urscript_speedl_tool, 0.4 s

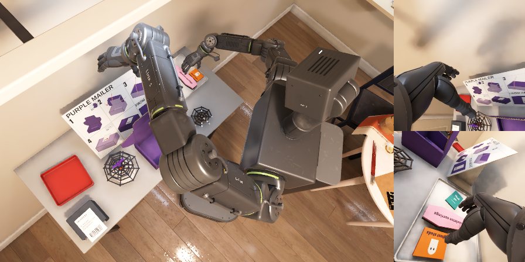R 141 1103 760, 0 100 -1, -88 0 -48, 69, tips 13 -1 105, 17 81 105, 3 80 105, -10 81 102, -24 81 90. L -128 627 414, 0 100 0, 96 0 -29, 81, tips 13 10 103, 18 -89 104, 3 -90 105, -11 -90 102, -24 -88 86. Base. Camera 1194, 14 93 34, 99 -15 0

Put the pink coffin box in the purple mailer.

speedl(in_tool([-0.051, 0.050, 0.060, 0.00, -0.01, -0.54]), a=5) # right
rq_move(35) # right
set_thumb([0.000, 0.000, 0.000]) # right
set_index([0.000, 0.000, 0.000]) # right
set_middle([0.000, 0.000, 0.000]) # right
set_ring([0.000, 0.000, 0.000]) # right
set_little([0.000, 0.000, 0.000]) # right
speedl(in_tool([0.000, 0.000, 0.000, 0.00, 0.00, 0.00]), a=5) # left
rq_move(0) # left
set_thumb([0.000, 0.000, 0.000]) # left
set_index([0.000, 0.000, 0.000]) # left
set_middle([0.000, 0.000, 0.000]) # left
set_ring([0.000, 0.000, 0.000]) # left
set_little([0.000, 0.000, 0.000]) # left
set_base([0.000, 0.000, 0.000])
